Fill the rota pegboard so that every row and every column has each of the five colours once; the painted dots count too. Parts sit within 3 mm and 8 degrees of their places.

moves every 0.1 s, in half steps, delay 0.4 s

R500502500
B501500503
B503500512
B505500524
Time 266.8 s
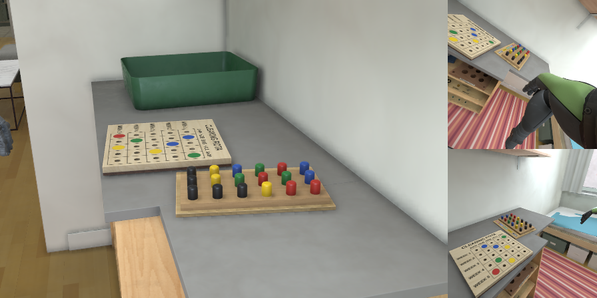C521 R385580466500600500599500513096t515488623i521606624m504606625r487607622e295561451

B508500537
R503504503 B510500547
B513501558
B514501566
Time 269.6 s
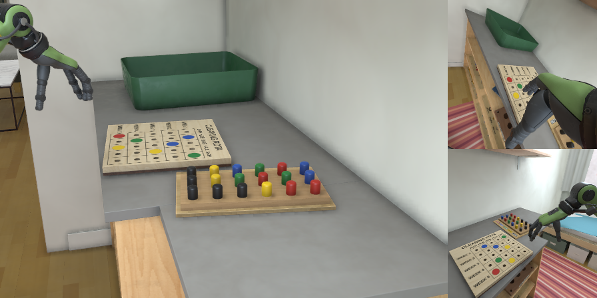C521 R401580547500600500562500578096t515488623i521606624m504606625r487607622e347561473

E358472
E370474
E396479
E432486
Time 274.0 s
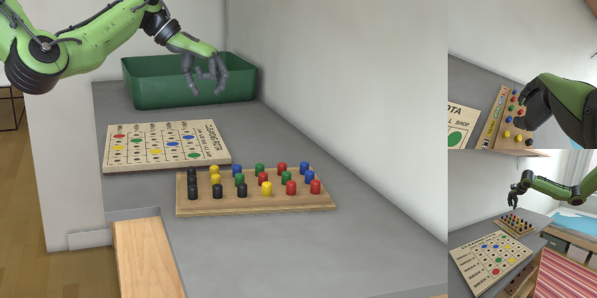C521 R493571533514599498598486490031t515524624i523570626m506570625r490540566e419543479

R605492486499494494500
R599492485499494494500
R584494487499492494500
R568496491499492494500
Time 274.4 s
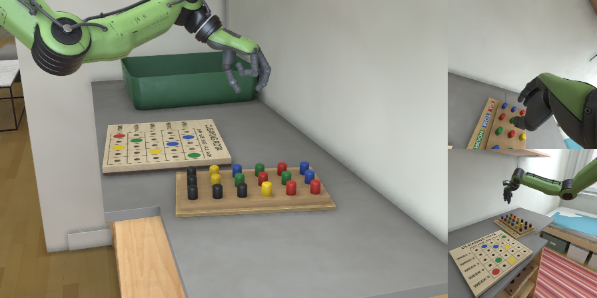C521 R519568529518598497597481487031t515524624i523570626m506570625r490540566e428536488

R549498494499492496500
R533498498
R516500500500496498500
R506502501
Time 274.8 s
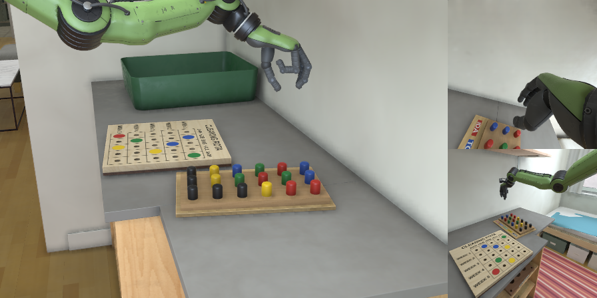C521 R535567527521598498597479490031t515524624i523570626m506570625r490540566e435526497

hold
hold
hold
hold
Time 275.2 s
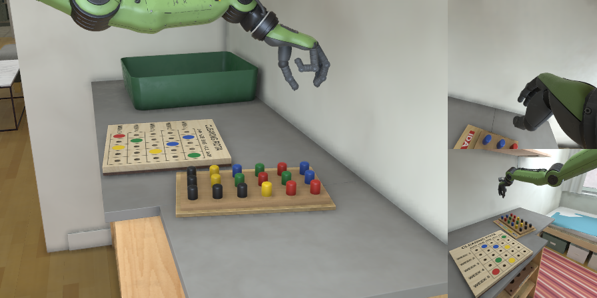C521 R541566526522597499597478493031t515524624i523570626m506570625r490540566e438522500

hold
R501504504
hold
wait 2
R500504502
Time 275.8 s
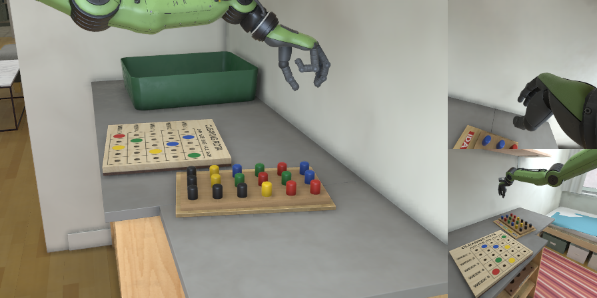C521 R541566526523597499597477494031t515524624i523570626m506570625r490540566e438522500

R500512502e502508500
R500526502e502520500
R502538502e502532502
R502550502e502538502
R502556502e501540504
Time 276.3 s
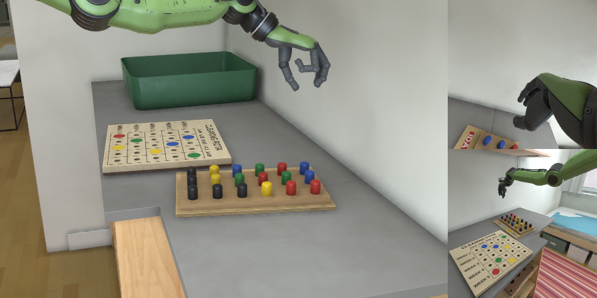C521 R541567526523597499597477494031t515524624i523570626m506570625r490540566e437522500

R502552502e502540502
R502548502e502540502
R502546502e502540502
R502546502e502540502
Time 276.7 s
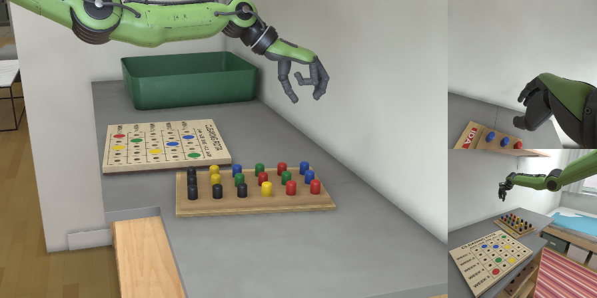C521 R541576526522597499597478494031t515524624i523570626m506570625r490540566e437530500

R502546502e502540502
R502546502e502540502
R502546502e502542500
R502546502e502542500
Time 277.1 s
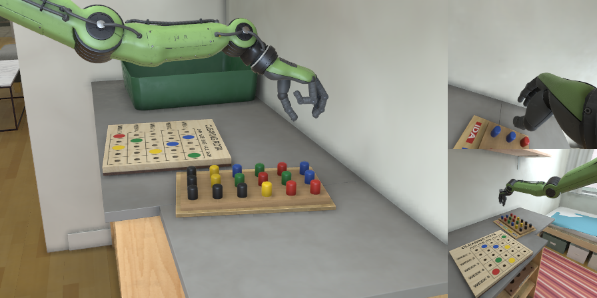C521 R541586526522597499597478494031t515524624i523570626m506570625r490540566e437539501

R502546502e502542500
R502548502e502542500
R501548504e502542502
R501544504e502542500
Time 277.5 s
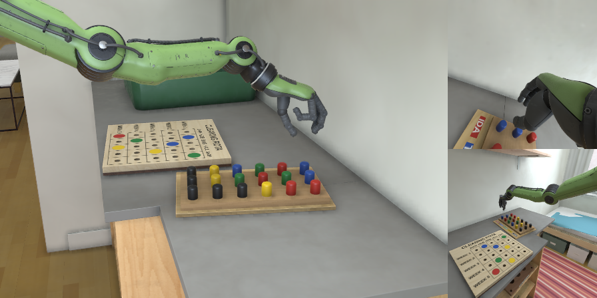C521 R541595526522597499597478494031t515524624i523570626m506570625r490540566e437549501

R500534502e502540498
R500522502e502526498
hold
R502502502
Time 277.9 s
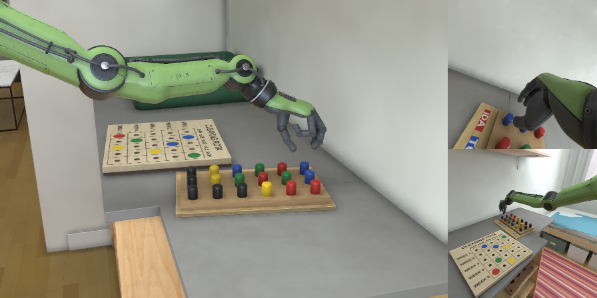C521 R541604526522597499597478494031t515524624i523570626m506570625r490540566e437558501

hold
hold
R504514503500498500500
R507522505500496500500
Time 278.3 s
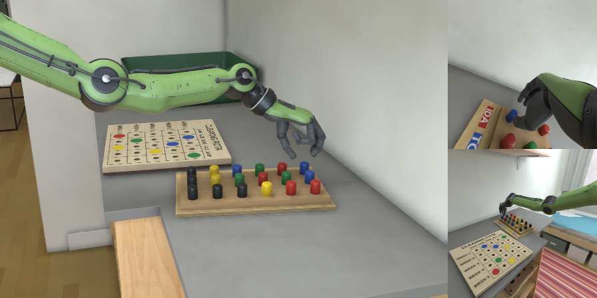C521 R541606526523597499597477494031t515524624i523570626m506570625r490540566e437562500

R505528505500494500500
R504530503t500504500i500495500m500496500
R502532500500496500500i500494500m500495500
R502530502500496500500t500504500i500494500m500495500
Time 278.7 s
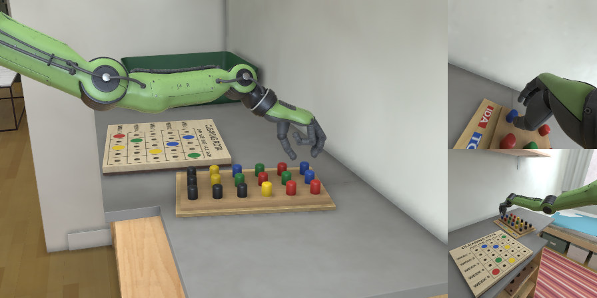C521 R542608526523597499597477495031t515524624i523570626m506570625r490540566e438561502

R502524502t500504500i500494500m500495500
R502514502500498500500m500495500
Rt500504501
Rt500501500i500498499m500499499
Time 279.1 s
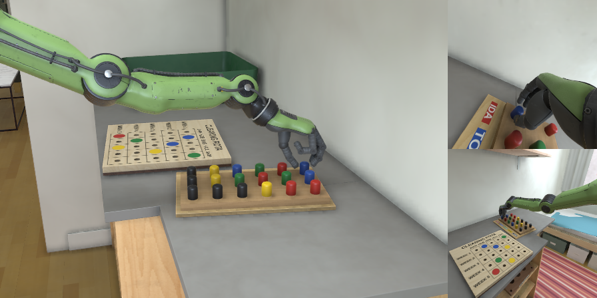C521 R542614527523597500597477498023t515527624i523565626m506565625r490540566e438560504

Rt500505498i500496498m500498498r500501499
Rt500508497i499495498m500497498r500500497
R502496502500502500500t500507498
R502482502500504500500t501507498r500500497
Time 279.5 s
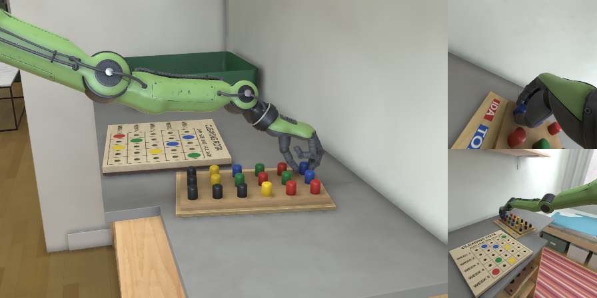C521 R542615527523597500597477499017t515529625i524561626m506562625r490540566e438559504

R502462502500506500500r500500497
R495448505500506500500
R473446523498504500500r500501497
R446454543
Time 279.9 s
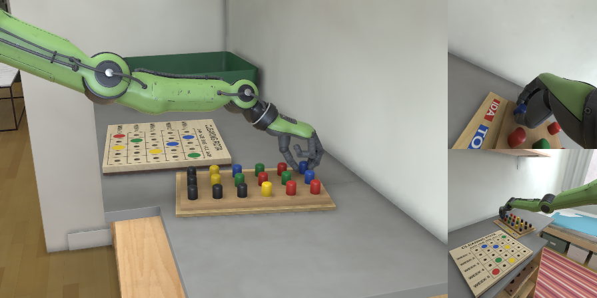C521 R542613527522597500597478498016t515530624i523560625m506561625r490540563e438560504

R423474560500496500500t501508498i500495499m500497499r500501497
R412488571500490500500t501509498m500496499
R407500575500484500500t501510498i499494499r500501498
R409504575500482502500m500495499
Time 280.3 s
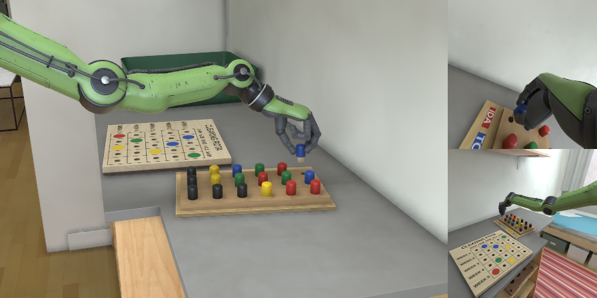C521 R536602531523597498597477495015t515530624i523560625m506561625r490541559e435565498

R407506574500478502500t502511497i499494498r500501499
R407506576500476500500r500501499
R407506576500474500500
R407506576500472502500
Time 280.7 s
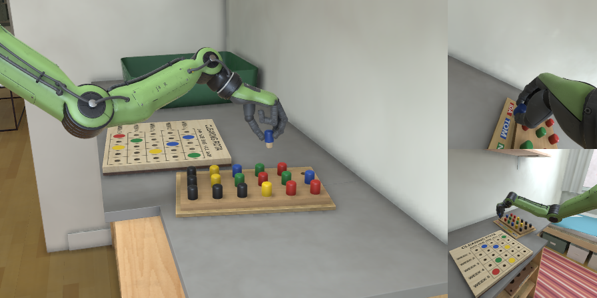C521 R518600544523597501597477504015t515531624i524560626m506561625r490542557e428576495

R407504576500470502500
R405504576500470500500
R405504574500468500500t501510498
R405506574500468500500t501511497
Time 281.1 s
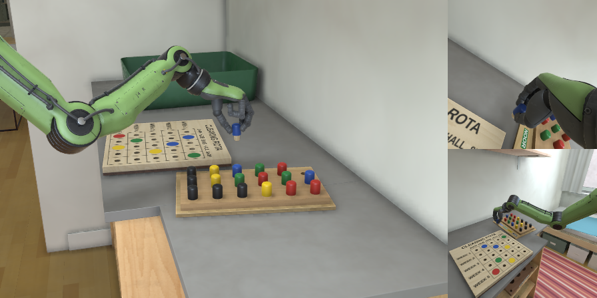C521 R497600560522597505594478524014t516531624i524560625m506561625r490543556e420584497

R407504575500468500500t501507498i499496499m500497499
R405504574500468502500m500498499
R405504574500468502500t501506498r500500501
R406506572500468500500t501507498
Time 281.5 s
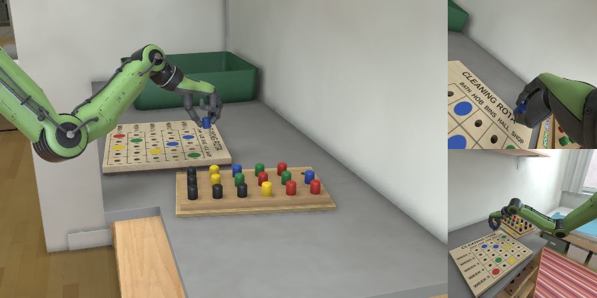C521 R480600573521597509588477543015t516530624i524560625m506561625r490543556e410591502

R412510569502468500500t501508498m500497499
R419518564502470500500
R433528552500476502500
R451536536500484502500
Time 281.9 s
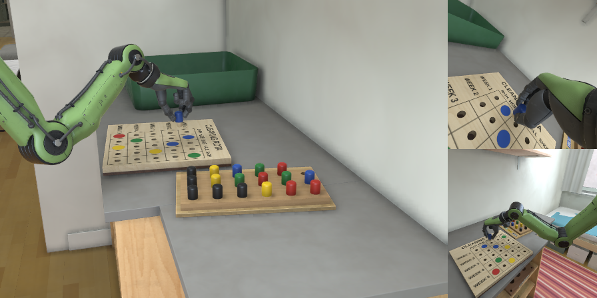C521 R459601589517597514574478564015t516530624i524560626m506561625r490543557e399596512

R473534521500490500500
R487528510
R496516503
R498508502
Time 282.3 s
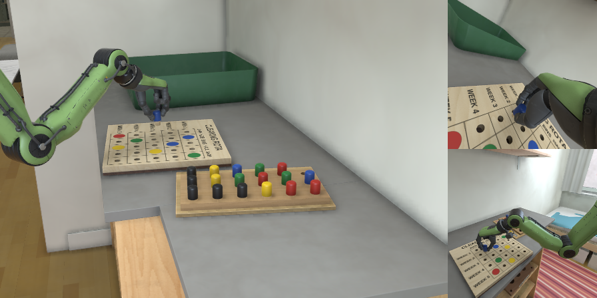C521 R447605598515598516564478574015t516530624i524560626m506561625r490543557e388598519

hold
hold
R498506502500500500500
R498510502
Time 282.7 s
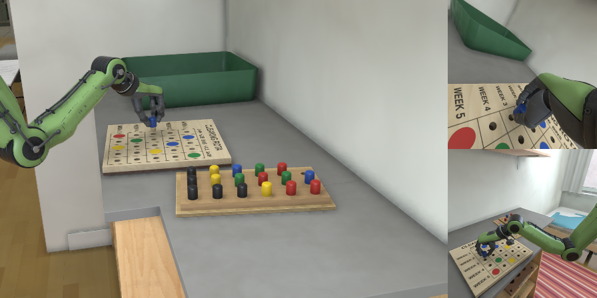C521 R446609600515597517562478575015t516530624i524560626m506561625r490543557e386599518

R498512502
R500512502
R500514502500500500500
R500514500
hold
R500504500
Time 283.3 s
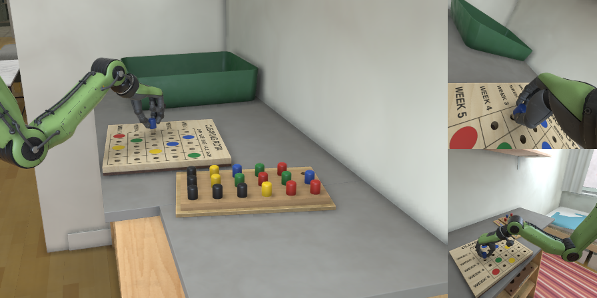C521 R445610600514597517562478575015t516530624i524560626m506561625r490543557e385599518

hold
hold
R500510500
R500516500t501507498i499497499m500498499
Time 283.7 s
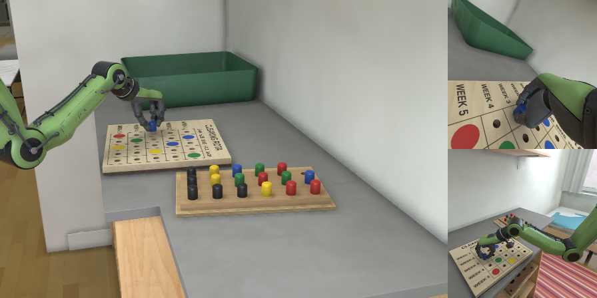C521 R445612600514597517562478575015t516530624i524560626m506561625r490543557e385599518

R500516500t500502500i500499500m500499500
R500510500t500499500i500501500m500501500
Rt500498500i500502500m500502500
R500502500t500497500i500503500m500504500
R500492500t500496500i500504500m500505500
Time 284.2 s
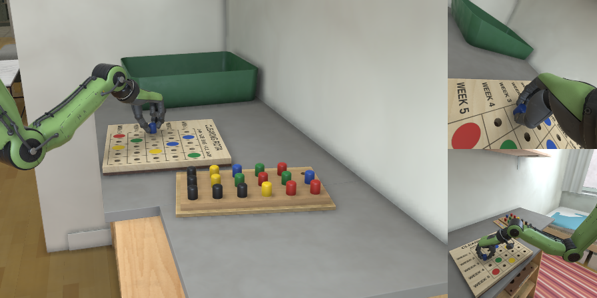C521 R445614600514597517562478575016t516530624i524560626m506561625r490543557e384599517

R502478500t500495500i500508500m500507500r500498504
R511462491500504500500t500497500m500505500r500499505
R523454481500510500500r500499505
R546462460500518500500r500499505
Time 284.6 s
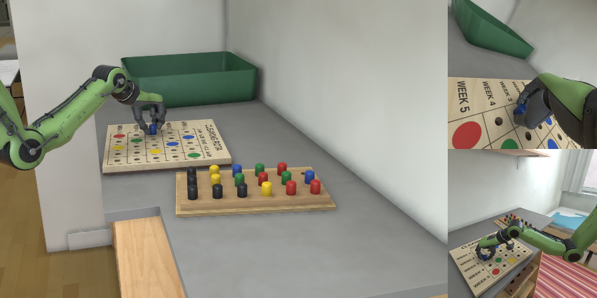C521 R445614600514597517562478575022t515527624i524563626m506565625r490543557e384599517

R568478440500526500500r500499504
R580492428500530500500
R582498426500532500500r500500502
R582502426500532500500
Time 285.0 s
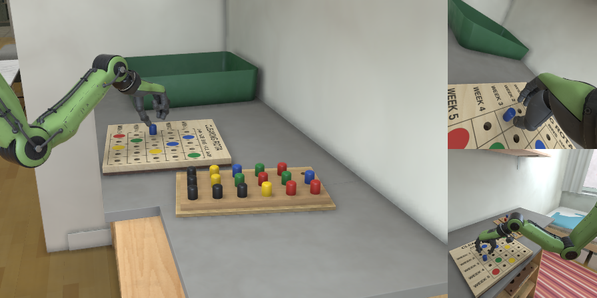C521 R450605596515597516567478571031t515524624i524570626m506570625r490541563e390598516

R582502428500532500500
R582502426500532500500
R582502426500532500500
R584502426498532500500
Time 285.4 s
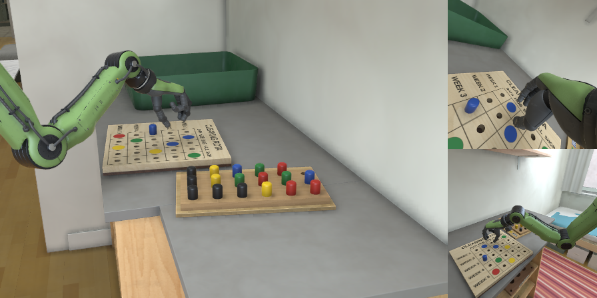C521 R467604581518597513581478554031t515524624i524570626m506570625r490541566e402595506

R582502428498532500500
R582500428500532498500
R582500428500530498500
R582502426500530498500
